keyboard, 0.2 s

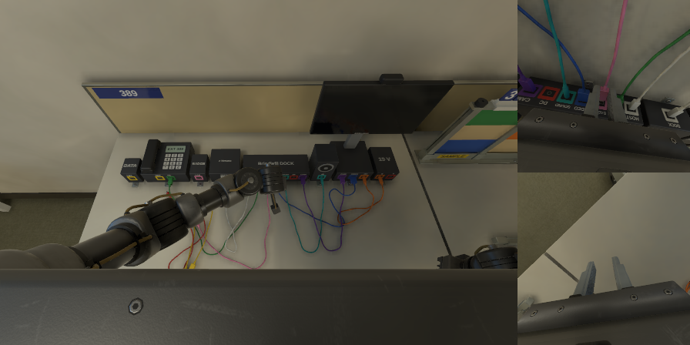R 530 754 80, -1 100 0, -91 -1 42, 30. L 32 785 396, 0 92 38, -100 0 -1, 15. Base. Head 0 60. Camera 829, 0 87 50, 100 0 0

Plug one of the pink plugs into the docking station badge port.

L> f1 w4 x15
